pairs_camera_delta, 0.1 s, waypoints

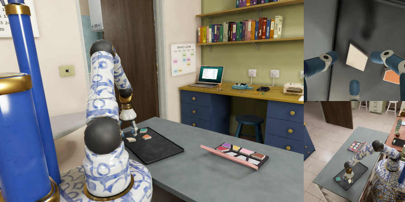R -124 182 1153, 5 96 26, 98 -10 18, 58, tips 0 -37 147, 32 19 147, -32 18 146. Base. Camera 506, -6 -97 -25

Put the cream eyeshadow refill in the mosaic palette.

position x=+3 y=+17 z=+5 rotation rx=-0.1 ry=+0.0 rz=+0.1 grip=-1 thumb thumb_x=+0 thumb_y=+0 thumb_z=+0 index index_x=-1 index_y=-1 index_z=+0 middle middle_x=+1 middle_y=-1 middle_z=+0 | base forward=+0 left=-1 turn_left=+0.0
